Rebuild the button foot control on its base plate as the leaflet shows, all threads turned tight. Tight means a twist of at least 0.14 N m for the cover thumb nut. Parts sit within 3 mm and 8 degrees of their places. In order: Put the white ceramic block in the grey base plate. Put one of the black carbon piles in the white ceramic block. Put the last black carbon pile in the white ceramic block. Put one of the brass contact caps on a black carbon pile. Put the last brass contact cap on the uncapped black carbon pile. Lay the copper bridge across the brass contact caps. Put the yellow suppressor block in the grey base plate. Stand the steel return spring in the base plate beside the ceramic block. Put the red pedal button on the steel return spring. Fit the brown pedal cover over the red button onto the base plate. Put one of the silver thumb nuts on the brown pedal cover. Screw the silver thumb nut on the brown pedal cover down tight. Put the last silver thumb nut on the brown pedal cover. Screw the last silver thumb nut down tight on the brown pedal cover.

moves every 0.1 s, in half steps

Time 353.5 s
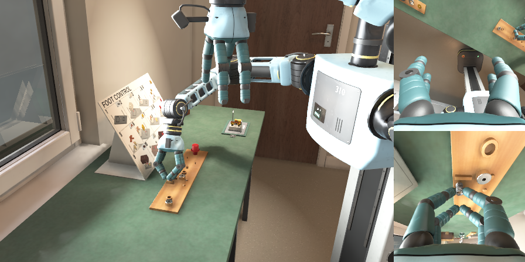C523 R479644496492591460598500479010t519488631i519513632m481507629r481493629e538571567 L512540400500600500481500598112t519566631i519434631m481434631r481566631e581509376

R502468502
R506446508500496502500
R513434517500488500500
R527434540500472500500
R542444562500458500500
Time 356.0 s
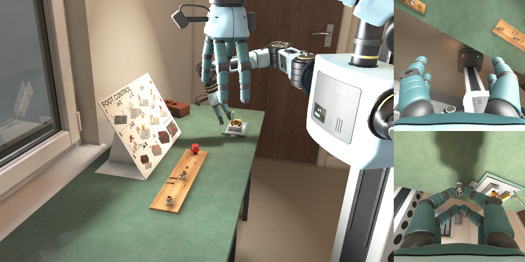C523 R533627588540591506484501599010t519488631i519513632m481507629r481493629e586562591 L512540400500600500481500598112t519566631i519434631m481434631r481566631e580509376

R558498605502436500500
R556496605502434500500
R554496603502436500500e568490494
R552496601502438500500 Le498500502
R550502591502442500500e557490488
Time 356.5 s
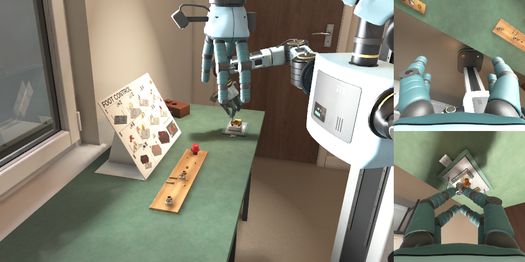C523 R544627611532592523440500580010t519488631i519513632m481507629r481493629e601560591 L512540400500600500481500598112t519566631i519434631m481434631r481566631e580509376

R545506581502448498500e547488489
R536514566502458500500
R527522550502468500500
R518526531502480500500
R511522515
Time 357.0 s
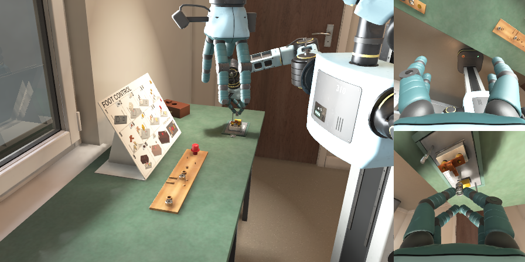C523 R551631625524591533419501559010t519488631i519513632m481507629r481493629e609558589 L512540400500600500481500598112t519566631i519434631m481434631r481566631e581509376

R504514506500496500500
hold
hold
hold
R502512496
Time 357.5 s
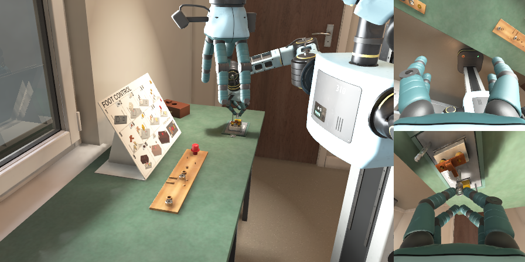C523 R552633626524591533418501557010t519488631i519513632m481507629r481493629e608558589 L512540400500600500481500598112t519566631i519434631m481434631r481566631e581509376

R502528496500500502500
R500544496
R500550498e482512505
R502544498
R502532498
